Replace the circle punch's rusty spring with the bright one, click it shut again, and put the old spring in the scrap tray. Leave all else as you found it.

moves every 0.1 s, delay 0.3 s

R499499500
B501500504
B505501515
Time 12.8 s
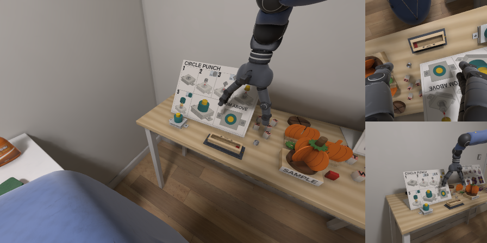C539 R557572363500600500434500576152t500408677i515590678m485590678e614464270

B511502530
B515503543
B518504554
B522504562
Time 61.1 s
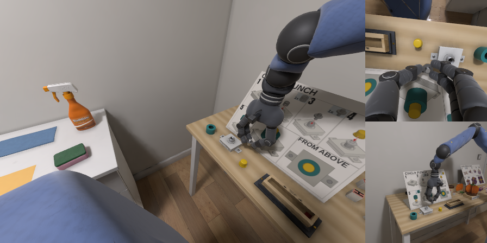C539 R564595345500600500446500584015t500481676i515520678m485518678e623463260

R491515509e498512515
R496512503e502509508
hold
hold
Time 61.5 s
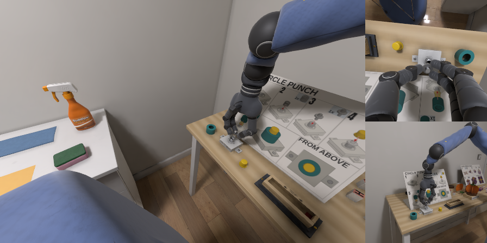C539 R555596355501600499446501584015t500481676i515520678m485518678e614465271

hold
R499503500
R498507500
R498508499
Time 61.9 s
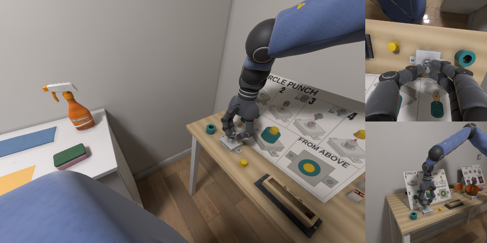C539 R554598356500600500446500584015t500481676i515520678m485518678e613466273

R499507499
R499504500
hold
hold
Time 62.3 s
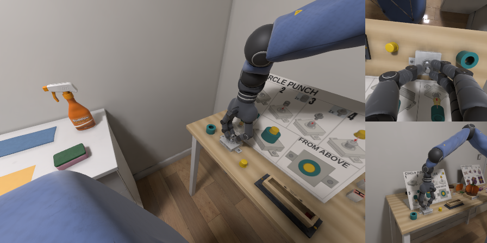C539 R554601355500600500446500584015t500481676i515520678m485518678e614468274

hold
R499500500
Rt500505498i500495498m500496499
R499500500t500502500i500498500m500499500
Rt500499500i500501500m500501500
Rt500498500i500502500m500502500
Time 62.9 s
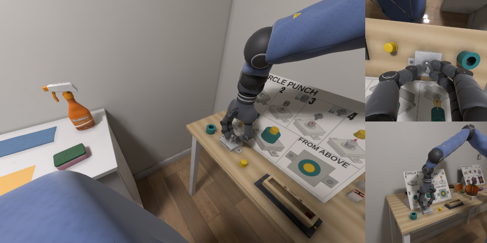C539 R554602355500600500446500584015t500481676i515520678m485518678e614469275

Rt500497500i500503500m500504500
Rt500496500i500504500m500505500
Rt500493500i500506500m500506500
Ri500503500
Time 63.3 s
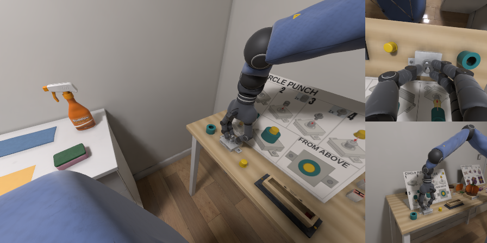C539 R554602356500600500446500584019t500479677i515522678m485520678e614469275

hold
hold
hold
hold
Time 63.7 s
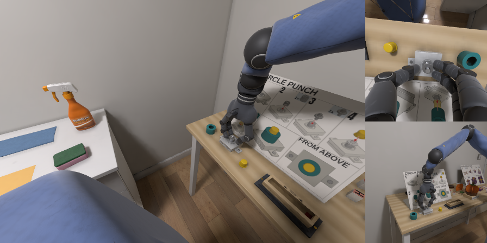C539 R554602355500600500446500584031t500473677i515527678m485525678e614469275

R499485500
R499471499e497485488
R500470493e499483483
R501478484e504488482
R504492472e514494479
R506505461e521499478
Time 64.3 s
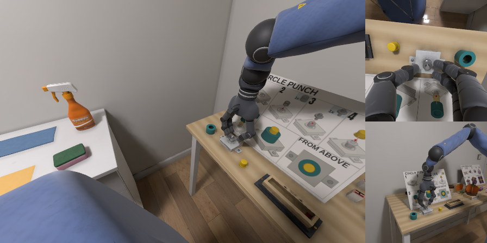C539 R554596355500600500446500584032t500472677i515527678m485526678e613466272

R507511455e524502477
R507512455e523503477
R504517467e519507487
R502521480e513511499
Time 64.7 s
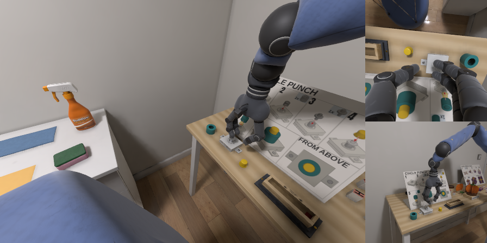C539 R556592344500600501446500584032t500472677i515527678m485526678e619462263

R500515492
hold
hold
hold
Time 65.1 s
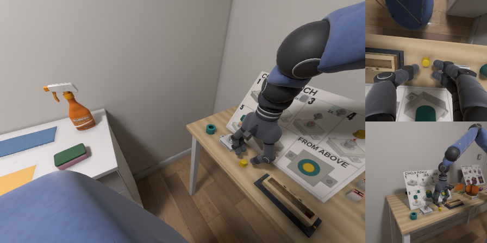C539 R559600329500600501446500584032t500472677i515527678m485526678e626464258

R499508500
R499516500
R498517500
R498512500
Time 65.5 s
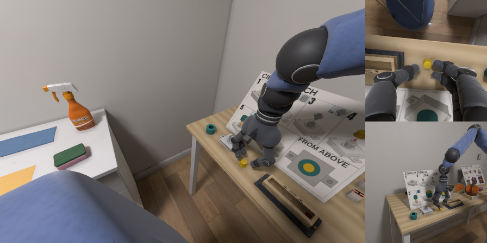C539 R559601328500600500446500584032t500472677i515527678m485526678e627465258

hold
R499500499
hold
Rt500505500i500494500m500495500
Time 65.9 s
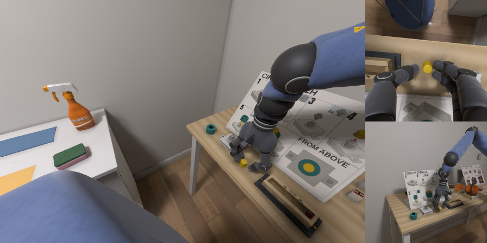C539 R559608328500600500446500584032t500472677i515527678m485526678e628469262

hold
Rt500505500i500494500m500495500
Rt500505500i500494500m500495500
Rt500505500i500494500m500495500
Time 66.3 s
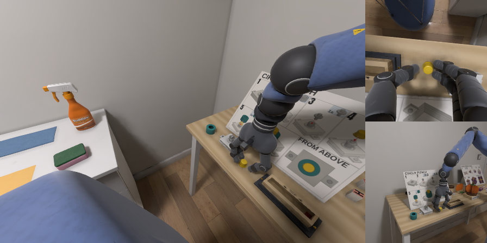C539 R559608328500600500446500584030t500473677i515526678m485525678e628469262

Rt500505500i500494500m500495500
Rt500505500i500494500m500495500
Rt500501499i500498499m500499499
Rt500504498i500496498m500497499
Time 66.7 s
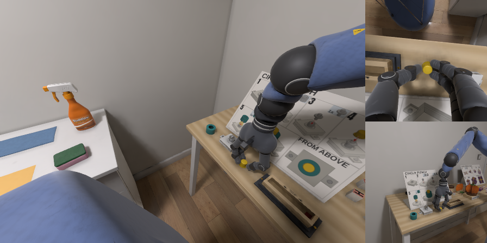C539 R559608328500600500446500584016t500480677i515518679m485519678e628469262

Rt500508496i500493496m500494497
Rt500510496i500492497m500493497
hold
Ri500494498
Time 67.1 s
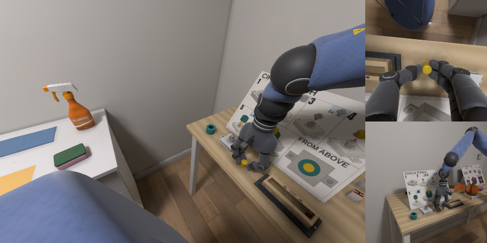C539 R559608328500600500446500584013t500481677i515516679m485517678e628469262

hold
hold
R499486501e498491492
R498472502e495484486
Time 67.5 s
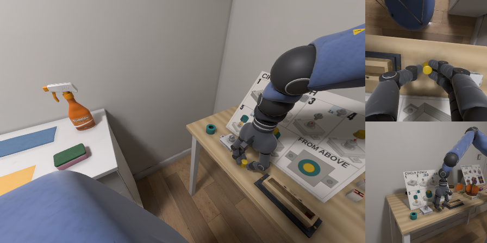C539 R559608328500600500446500584011t500482676i515514678m485516678e628469262

R496469511e492485491
R494473523e488490502
R493479536e483494514
R492485542e480498521
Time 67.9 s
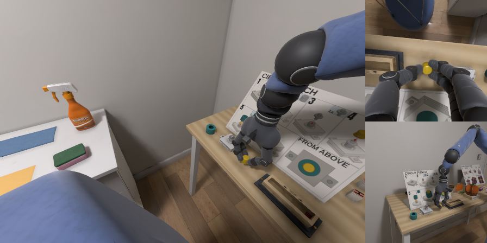C539 R558601329500600500446500584011t500482676i515514678m485516678e627465258

R491488543e479500523
R492490538e481502521
R494501526e489506518
R496511515e496510515
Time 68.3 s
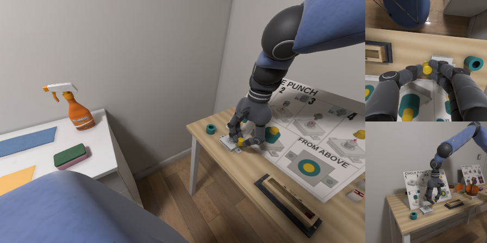C539 R556592345500600500446500584011t500482676i515514678m485516678e619462263

R498510507e500508509
hold
hold
hold
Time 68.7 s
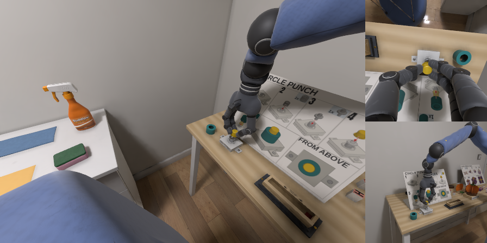C539 R554594355500600499446501584011t500482676i515514678m485516678e613464271

R498501500
R497503500
R498504500
R499504500
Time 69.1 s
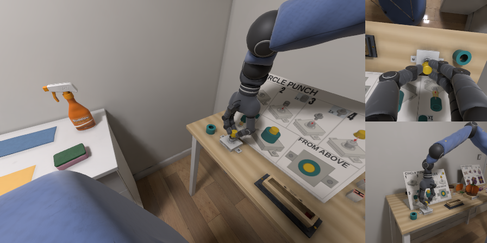C539 R554594356500600500446500584011t500482676i515514678m485516678e613464272

hold
hold
hold
R499502499
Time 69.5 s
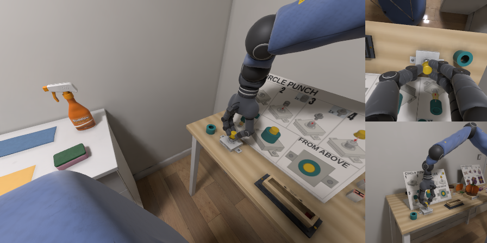C539 R553596355500600500446500584011t500482676i515514678m485516678e613466273

R499505500t500507498i500495499m500495499
Rt500502499i500498499m500498499
Rt500499500i500501500m500501500
R498499499t500498500i500502500m500502500
Rt500497500i500504500m500503500
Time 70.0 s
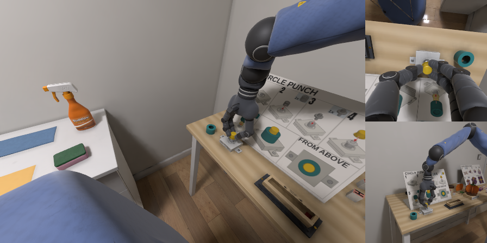C539 R553597355500600500446500584011t500482676i515515678m485516678e613466273

Rt500496500i500505500m500504500
Rt500492500i500510500m500508500
Rt500494500
hold
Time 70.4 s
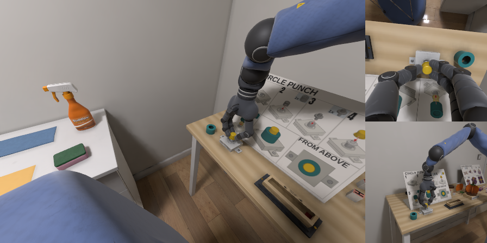C539 R553598355500600500446500584016t500479676i515517678m485519678e613467274

hold
hold
hold
R499486500
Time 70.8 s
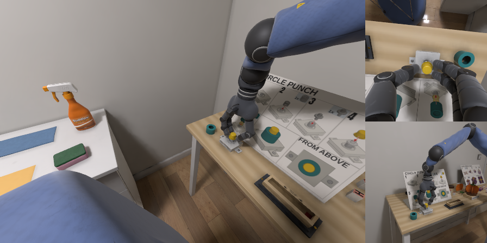C539 R553598355500600500446500584031t500472676i515526678m485526678e613467274

R498473501t500495500i500504500m500504500e495487490
R493474506t500489500i500511500m500511500e490488496
R486484513e486495507
R478498524e480504521
R471508531e474511531
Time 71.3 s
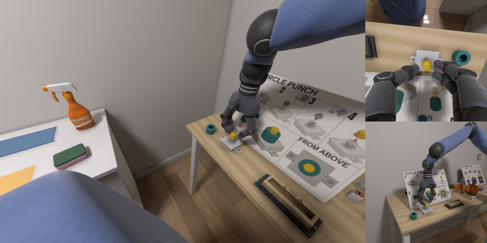C539 R553592355500600500446500584033t500471676i515527678m485527678e612463271

R468513533e472514534
R469514532e473515532
R477518523e482516526
R486521513e491516519
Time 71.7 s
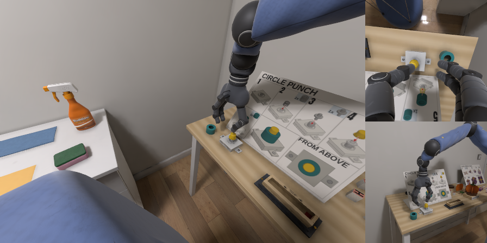C539 R544590365500600500446500584053t500461676i515537678m485537678e603464279

R494513505
hold
hold
R500499499
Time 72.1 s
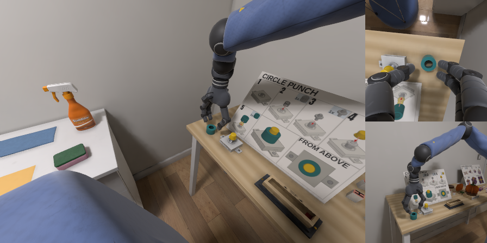C539 R534598375501600499446501584054t500461676i515538678m485537678e593470290

hold
hold
hold
hold
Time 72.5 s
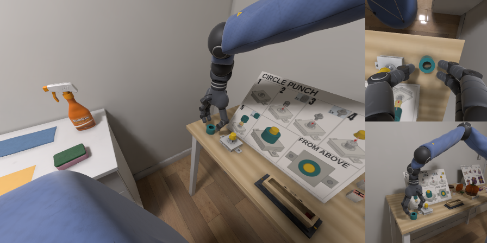C539 R534599376500600500446500584054t500461676i515538678m485537678e593471291

R500499499
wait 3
R499509499
R498520499
R499521499
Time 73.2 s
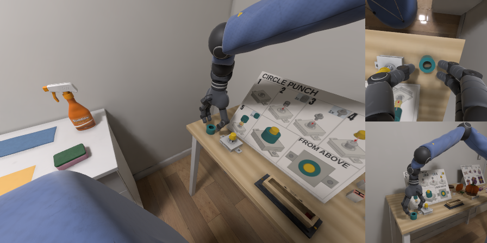C539 R534600376500600500446500584054t500461676i515538678m485537678e594471291

R499514499
R499506499
hold
hold
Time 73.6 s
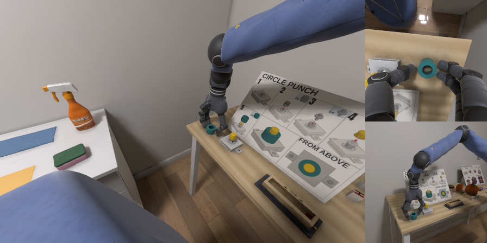C539 R534607375500600500446500584054t500461676i515538678m485537678e595475293

Rt500508500i500491500m500492500
Rt500512500i500488500m500488500
Rt500504500i500497500m500497500
Rt500507498i500494498m500494498
Rt500518494i500486496m500486496
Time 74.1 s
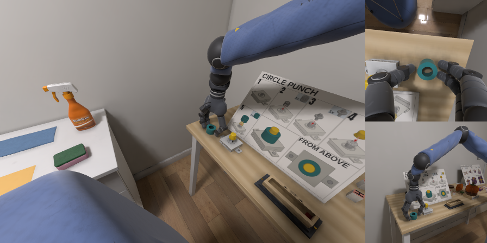C539 R534608375500600500446500584051t500463676i515536678m485536678e595476294

Rt500529488i500477492m500477492
Rt500529488i500477492m500477492
Rt500530488i500476492m500476492
hold
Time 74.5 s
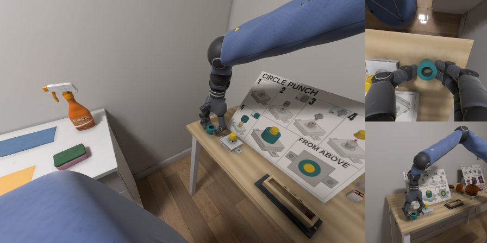C539 R534608375500600500446500584037t500470676i515529678m485530677e595476294

hold
R500485500t500529488e498492495
R501471498e498484488
R508467490e506481481
R516470480e516482475
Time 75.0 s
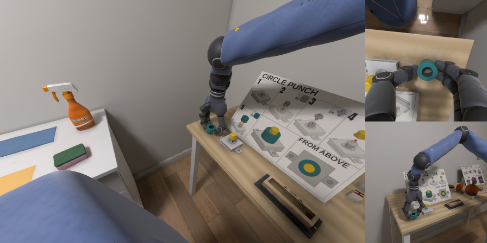C539 R534608375500600500446500584035t500472675i515528677m485529677e595476294

R525475473e524483470
R529479468e528485467
R529482468e527486467
R525486471e523490471
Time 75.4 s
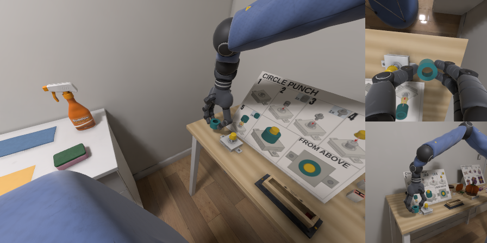C539 R538595371501600501446500584035t500472675i515528677m485529677e598468286

R517498480e517498484
R509509489e511505496
R503509496e505505501
R500503499e501502502
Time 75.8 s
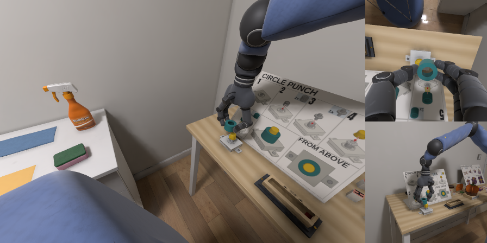C539 R550588358500600501446499584035t500472675i515528677m485529677e609462272

hold
hold
hold
hold
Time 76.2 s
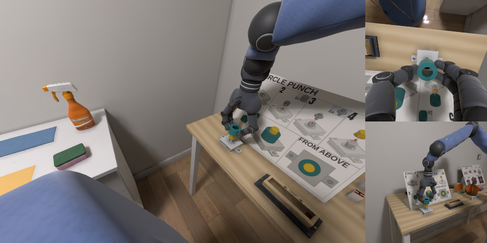C539 R553591355500600500446500584035t500472675i515528677m485529677e612463270

R498499501
hold
hold
hold
R499504500
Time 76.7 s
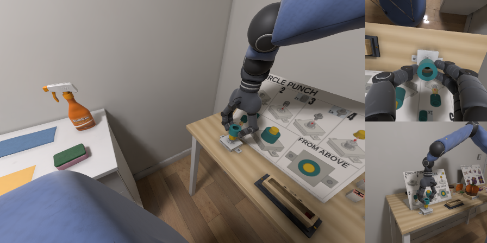C539 R553591355500600500446500584035t500472675i515528677m485529677e612463270

R499509500
R499512500
R499513500
R498513500
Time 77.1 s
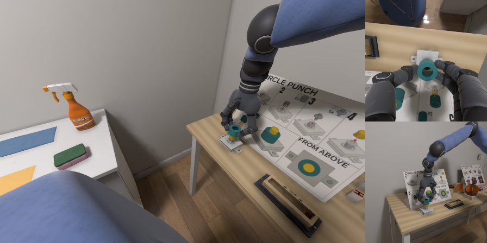C539 R553592355500600500446500584035t500472675i515528677m485529677e612463271

R498513500
R499513500e502507505
R499512500e501506505
R499509499
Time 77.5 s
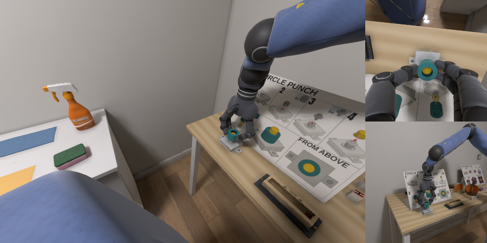C539 R553599355500600500446500584035t500472675i515528677m485529677e613467274

R499507499
R499506500
R499509500
hold
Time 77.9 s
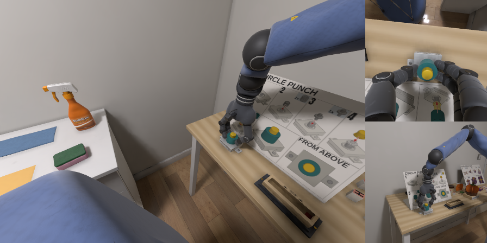C539 R553603355500600500446500584035t500472675i515528677m485529677e614469276

R498508500
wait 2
R498503500
R498499500
R498497500
R498496499
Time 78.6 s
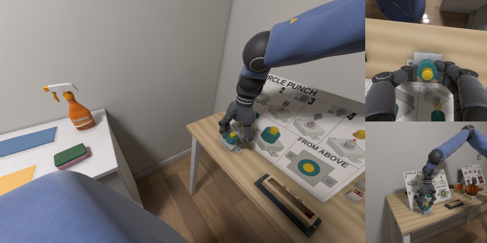C539 R553604356500600501446500584034t500472675i515528677m485529677e614470277

hold
hold
R498498500t500515495i500488497m500488497
R498499500t500501500i500499500m500499500
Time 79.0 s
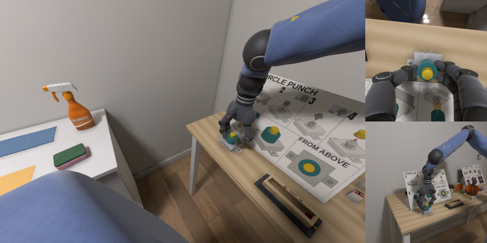C539 R553603355500600500446500584035t500471675i515528677m485529677e614470276

Rt500499500i500501500m500501500
Rt500498500i500503500m500503500
Rt500497500i500504500m500504500
Rt500495500i500506500m500505500
Rt500495500
hold
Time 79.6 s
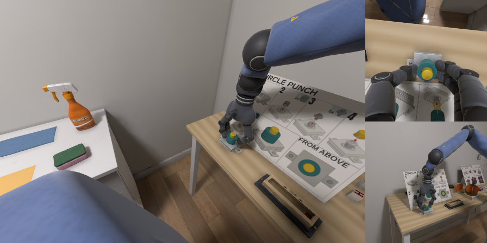C539 R553603355500600500446500584040t500468676i515530678m485532678e614470276

hold
Ri500501500
Rt500499500
hold
hold
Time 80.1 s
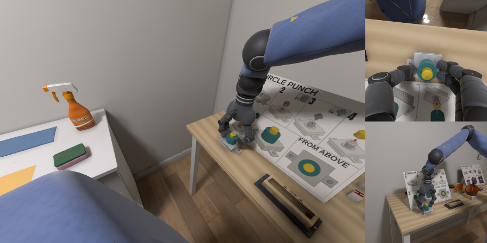C539 R553603355500600500446500584051t500463676i515536678m485536678e614470276

R499487500e498493494
R499473500e496485489
R498462499e495481485
R497458498e494480483
R493455497e491479482
R489458495e490480484
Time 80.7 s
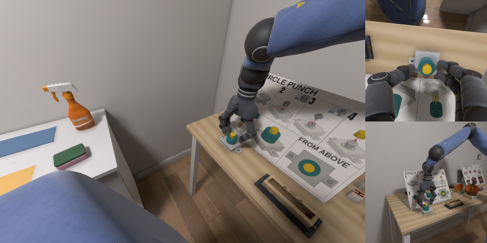C539 R553596355500600500446500584052t500462676i515536678m485536678e613466273

R488463494e490482487
R489472494e492487490
R493484497
hold
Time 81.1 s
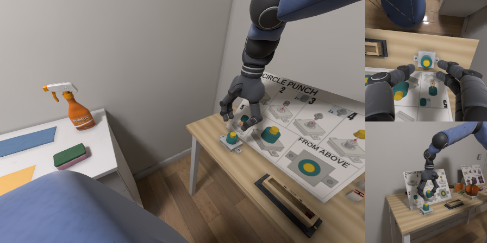C539 R550577353500600501446500584052t500462676i515536678m485536678e609456265

R499500500
hold
hold
hold
